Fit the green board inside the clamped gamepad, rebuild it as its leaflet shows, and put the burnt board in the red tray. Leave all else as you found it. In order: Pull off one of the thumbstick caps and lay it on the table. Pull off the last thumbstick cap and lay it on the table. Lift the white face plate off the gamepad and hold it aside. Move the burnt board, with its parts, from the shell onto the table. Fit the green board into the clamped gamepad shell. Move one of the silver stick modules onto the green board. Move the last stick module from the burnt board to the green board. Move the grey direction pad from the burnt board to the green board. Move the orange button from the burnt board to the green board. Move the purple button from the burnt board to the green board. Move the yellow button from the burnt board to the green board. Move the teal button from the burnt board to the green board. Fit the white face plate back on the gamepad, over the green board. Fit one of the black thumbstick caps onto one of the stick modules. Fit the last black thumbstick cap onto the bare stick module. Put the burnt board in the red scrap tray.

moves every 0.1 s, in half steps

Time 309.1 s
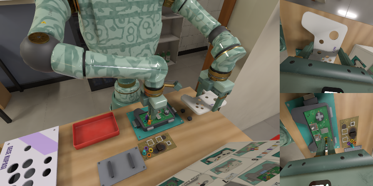C541 R510609337500600499539500408008e441535327 L567600348500600500539500408079e593555415

R498506502
R498508502
R498508502
R500508502
R500500500
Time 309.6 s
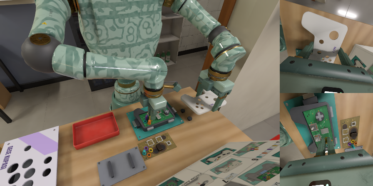C541 R509610337500600499539499408008e441536327 L566600348500600500539500408079e593555415

hold
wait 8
R500500502
hold
R500502504
hold
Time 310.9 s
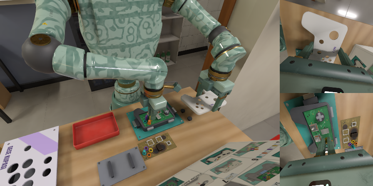C541 R510610337500600499539500408008e441536327 L567600348500600500539500408079e593555415

R498500502
R498498500
R498498498
hold
R500500498
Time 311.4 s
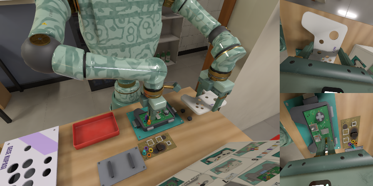C541 R509610337500600500539500408008e440536327 L567600348500600500539500408079e593555415

hold
R500500502
R500504502
R500506502
hold
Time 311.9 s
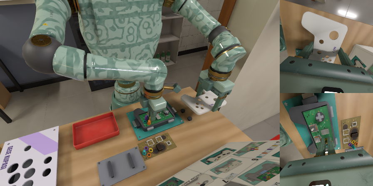C541 R509611337500600499539500408008e441537328 L567600348500600500539500408079e593555415

hold
R500500502
hold
R500500500500500500510
R500500500500500500507
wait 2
R498496502
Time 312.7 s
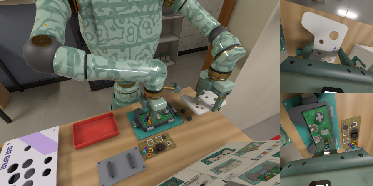C541 R510612337500600499539500408015e441537328 L567600348500600500539500408079e593555415

R498486502
R498472496
R493462474
R487460450
R478478425500502500500
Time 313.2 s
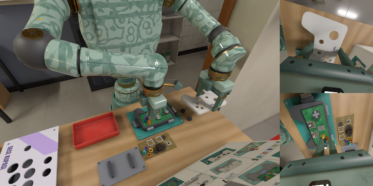C541 R509606334500600499539499408015e438532326 L567600348499600500539500408079e593555415

R471500407
R469510397502502500500
R471514399
R478524421
R484534448
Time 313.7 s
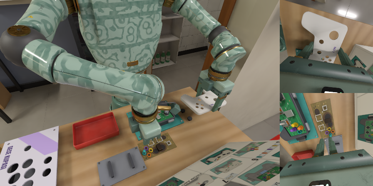C541 R501607308500600501538501407015e434531325 L566600348500600500539500408079e593555415

R491534476
R498528494
R500518502
R500512502
hold
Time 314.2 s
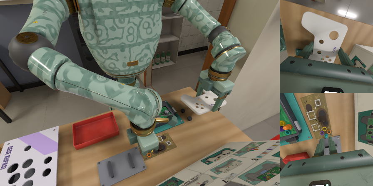C541 R500614305500600501538500407015e435535326 L567600348500600500539500408079e593555415

hold
hold
R498508500
R498516500
R498520500
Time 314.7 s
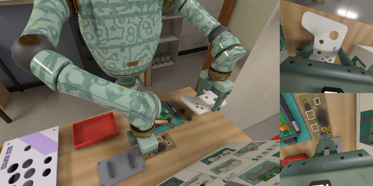C541 R500616305500600500538500407015e436536326 L567600348500600500539500408079e593555415

R500516500
R500512500
R500506502
R500502502
hold
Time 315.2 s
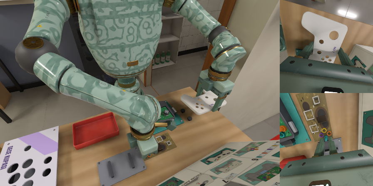C541 R500619305500600500538500407015e436538327 L567600348500600500539500408079e593555415

R500500500500502500485
hold
hold
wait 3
R500494502
R500488502
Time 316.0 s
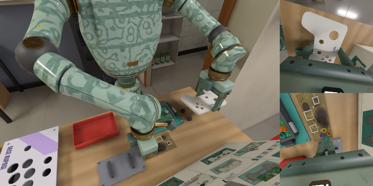C541 R500618305500600500537500407008e436538327 L567600348499600500539500408079e593555415

R500478500
R498468502
R498446508
R501430520
R502438552500498500500
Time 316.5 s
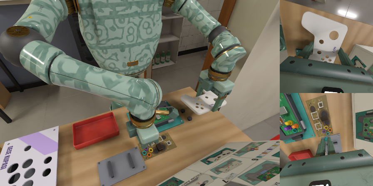C541 R500606307501600500537500407008e433531325 L567600348499600500539500408079e593555415

R503458586e480486495
R503474606
R503484608
R503508586
R504530560
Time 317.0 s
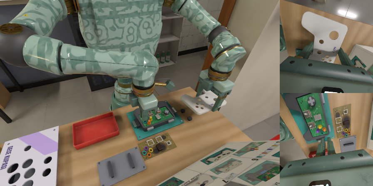C541 R501602330500600499538499407008e431530324 L567600348499600500539500408079e593555415

R501536532
R500528512
R500518504
R500510500
R500506500
